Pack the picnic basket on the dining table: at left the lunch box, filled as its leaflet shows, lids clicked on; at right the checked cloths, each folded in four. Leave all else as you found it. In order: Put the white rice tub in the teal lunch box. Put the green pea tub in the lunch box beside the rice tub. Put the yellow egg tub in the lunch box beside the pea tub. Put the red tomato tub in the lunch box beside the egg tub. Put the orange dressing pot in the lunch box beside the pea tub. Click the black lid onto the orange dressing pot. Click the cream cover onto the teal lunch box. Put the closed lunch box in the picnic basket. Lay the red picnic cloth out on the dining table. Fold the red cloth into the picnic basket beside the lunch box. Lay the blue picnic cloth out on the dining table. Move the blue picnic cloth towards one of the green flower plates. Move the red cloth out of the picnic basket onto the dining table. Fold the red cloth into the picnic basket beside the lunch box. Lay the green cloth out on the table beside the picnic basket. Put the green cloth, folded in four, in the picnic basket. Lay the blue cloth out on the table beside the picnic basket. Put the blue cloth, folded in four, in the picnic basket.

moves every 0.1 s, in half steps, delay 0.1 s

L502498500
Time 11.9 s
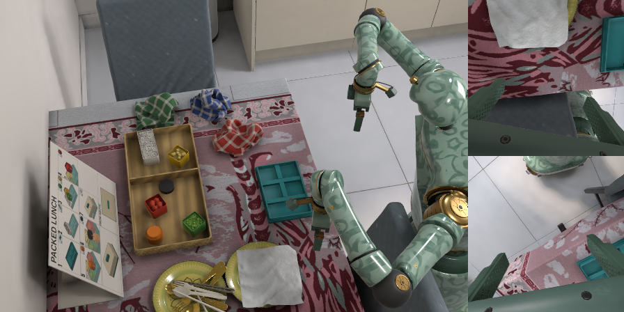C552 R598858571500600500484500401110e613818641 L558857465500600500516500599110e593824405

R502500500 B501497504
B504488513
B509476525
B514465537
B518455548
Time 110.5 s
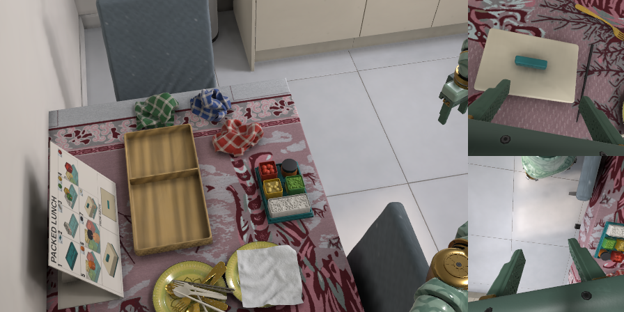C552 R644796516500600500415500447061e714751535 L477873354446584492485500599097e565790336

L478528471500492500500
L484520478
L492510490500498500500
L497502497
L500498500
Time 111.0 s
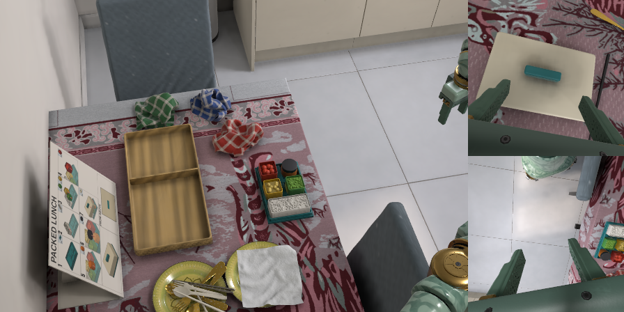C552 R644796516500600500415500447061e714751535 L473878349447584490481500598097e561791340

hold
L500500500500500500496
L496504499
L493510496500500500497
L487516495
L481520494
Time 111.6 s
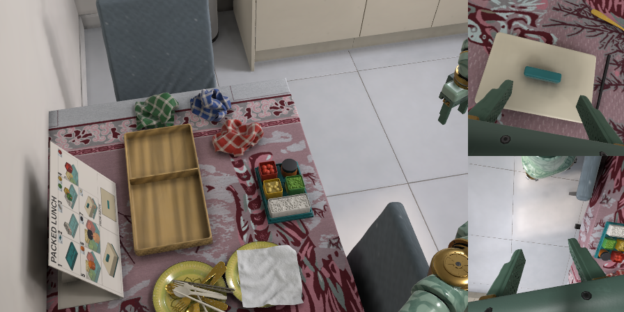C552 R644796516500600500415500447061e714751535 L472879348447584490481500598090e559791342

L477526491e467504542
L476530489
L476528489498500502500
L475528491
L479524493e482532537
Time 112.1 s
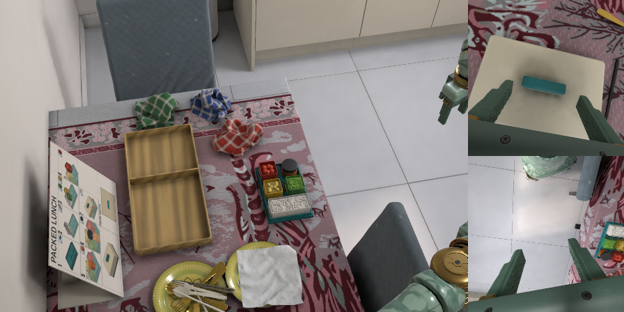C552 R644796516500600500415500447061e714751535 L466887346446584490481500598090e550795355

L483522494e490534529
L491518494e494530519
L492514498
L497510497
L498508500
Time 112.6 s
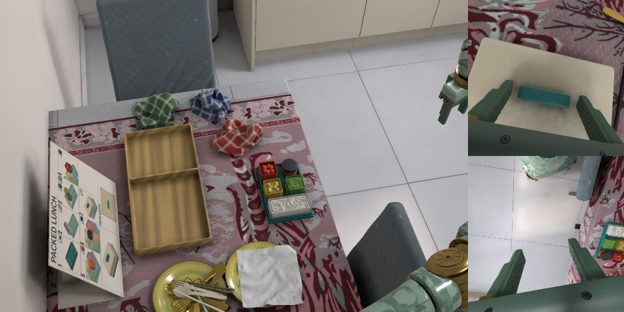C552 R644796516500600500415500447061e714751535 L462893345447584490481500598090e548802360

hold
hold
hold
L500498500500500500460
L500498500500500500460
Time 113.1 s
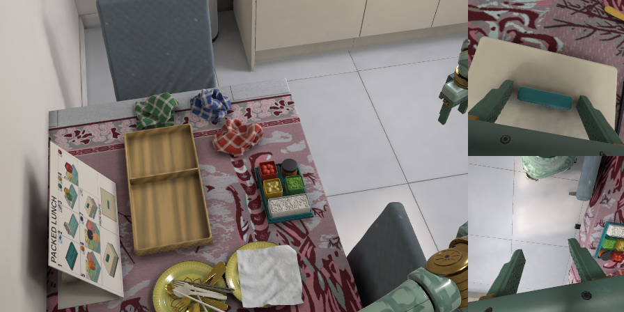C552 R644796516500600500415500447061e714751535 L462893345447584490481500598084e548803360

L500500500500500500460
L500500500500500500490
L500500500500500500490
L500500500500500500490
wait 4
L502494500
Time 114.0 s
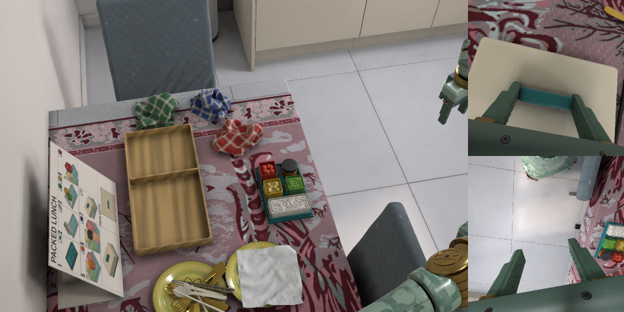C552 R644796516500600500415500447061e714751535 L462893345447584490481500598069e548803361

L502486500
L504478499
L506472499
L508462502
L512456502
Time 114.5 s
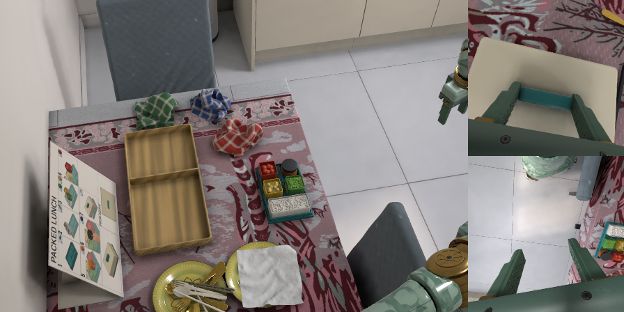C552 R644796516500600500415500447061e714751535 L463888345447584489481500598069e550796356

L518452502
L522450505
L525448505
L531446509
L536446514
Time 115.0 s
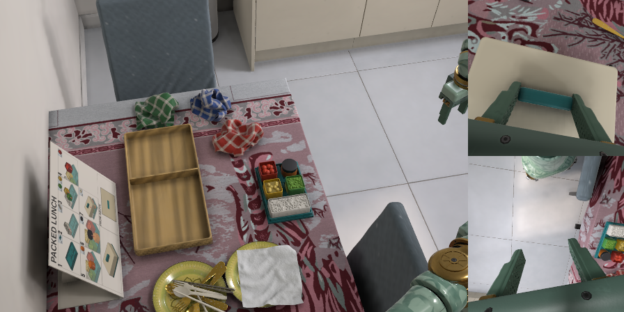C552 R644796516500600500415500447061e714751535 L468875346447584489481501598069e558787343

L541448521500502500500
L544450532500506500500
L547452541500508500500
L546454551500510500500
L547458557500512498500e534488476
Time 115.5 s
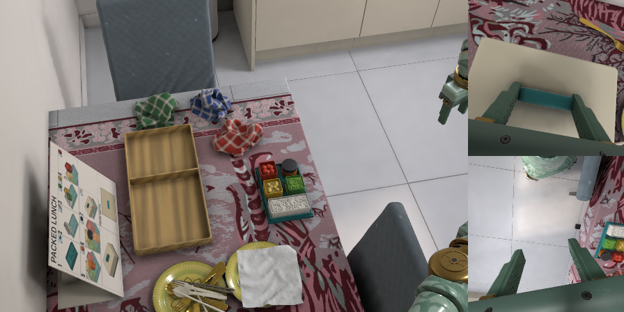C552 R644796516500600500415500447061e714751535 L479862354445583491485501599069e569780333

L550458562500514498500
L550458564500514498500
L552458564500514498500
L552460564500514498500
L551460566500514498500e516492491
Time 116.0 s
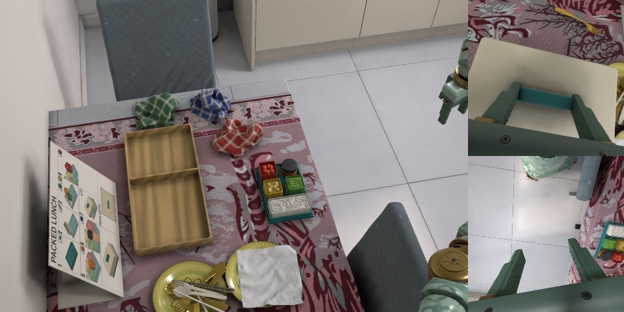C552 R644796516500600500415500447061e714751535 L494849372445584498498501600069e576776328

L549460566500514498500e511496494
L549462566500514498500e507494497
L549466568500514500500e502494498
L548470572500514500500
L547472575500516498500
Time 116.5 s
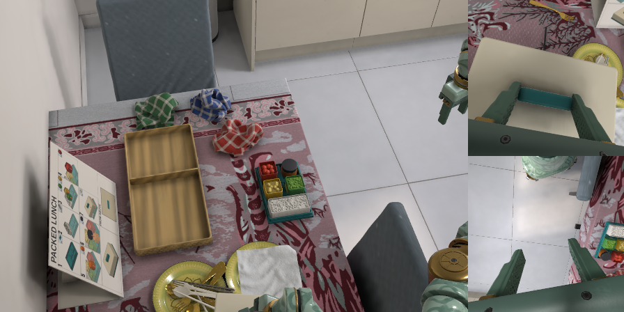C552 R644796516500600500415500447061e714751535 L506840387445583504509501600069e577775328

L547476577500518498500
L545480579500518498500
L542484581500518498500e462514523
L542484581500518498500e457522528
L542482581500518500500
